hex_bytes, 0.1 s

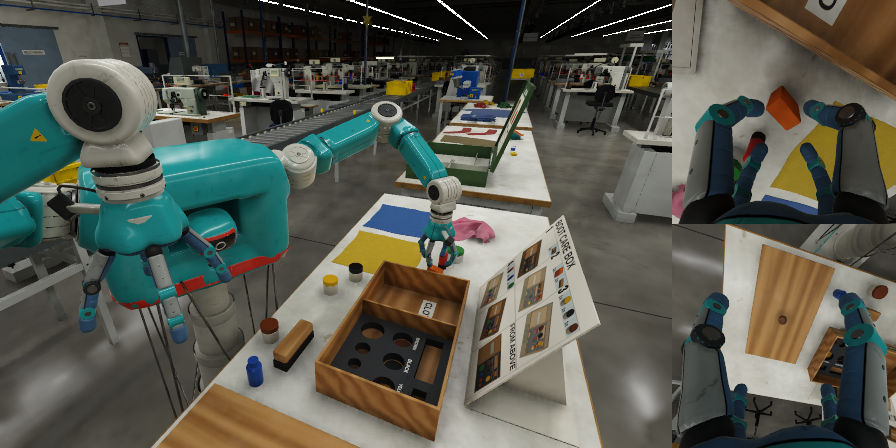R -202 246 324, 0 100 0, 81 0 59, 126, tips 0 -73 123, 72 0 123, 0 72 123, -72 0 123. L 292 533 873, 3 100 1, -70 3 -72, 55, tips 0 34 123, 34 0 123, 0 -34 123, -34 0 123. Base. Camera 616, 0 43 90, 100 1 0

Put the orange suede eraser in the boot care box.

8008008008008008000008008008008008008008008008008008008007FB7FC80D81380F7408FE800800800800800800800800800800800800800800800
